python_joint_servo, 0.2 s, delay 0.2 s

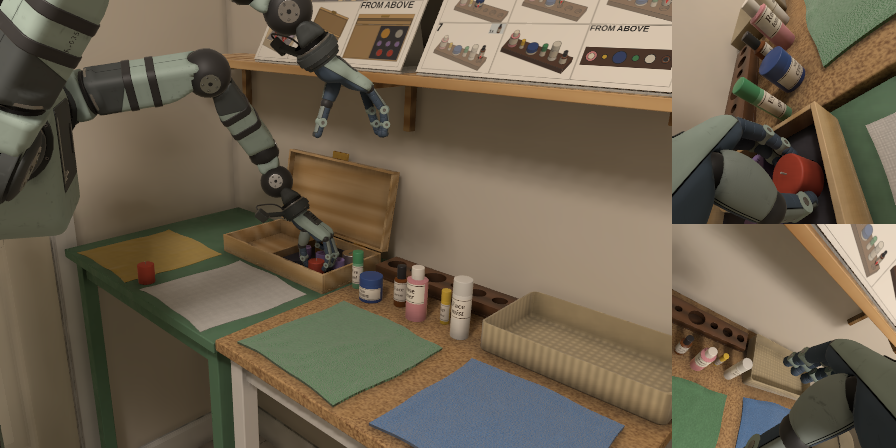R joints 152 13 42 95 46 -21 -10, 555 -109 1177, 0 0 -100, 100 0 0, 81, tips 13 -10 103, 18 89 104, 3 90 105, -11 90 102. L joints 106 -4 -24 82 -43 11 -26, 579 195 830, 1 -1 -100, -81 59 -1, 30, tips 13 -16 104, 20 -59 105, 5 -58 105, -8 -36 47. Torso joints 755. Base. Camera 280 -1015 1339, 26 91 -32, 96 -27 1
right.servo_j([2.650, 0.228, 0.733, 1.662, 0.810, -0.358, -0.179])
right.gripper.move(0.081)
right.move_thumb(0.013, -0.010, 0.103)
right.move_index(0.018, 0.089, 0.104)
right.move_middle(0.003, 0.090, 0.105)
right.move_ring(-0.011, 0.090, 0.102)
left.servo_j([1.847, -0.063, -0.410, 1.427, -0.751, 0.187, -0.462])
left.gripper.move(0.030)
left.move_thumb(0.013, -0.016, 0.104)
left.move_index(0.020, -0.059, 0.105)
left.move_middle(0.005, -0.058, 0.105)
left.move_ring(-0.008, -0.036, 0.047)
torso.move(0.755)
base.move(0.000, 0.000, 0.000)

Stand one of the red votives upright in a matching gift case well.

left.servo_j([1.844, -0.061, -0.411, 1.424, -0.751, 0.186, -0.463])
left.gripper.move(0.034)
left.move_thumb(0.013, -0.014, 0.105)
left.move_index(0.020, -0.061, 0.105)
left.move_middle(0.005, -0.061, 0.105)
